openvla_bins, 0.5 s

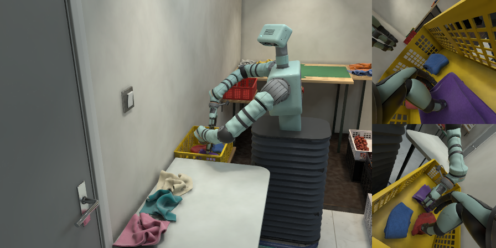R 174 13 2238, 7 89 45, -38 44 -81, 35, tips 13 16 105, 18 63 105, 3 63 105. L 139 178 2180, 5 92 40, -29 39 -87, 36, tips 13 -15 104, 17 -64 105, 3 -64 105. Base. Camera 997, -3 -93 -36

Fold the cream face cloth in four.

128 128 128 128 128 128 111 128 128 128 128 128 128 128 128 128 130 125 131 128 128 128 116 128 128 128 128 128 128 128 128 128 128 128 128
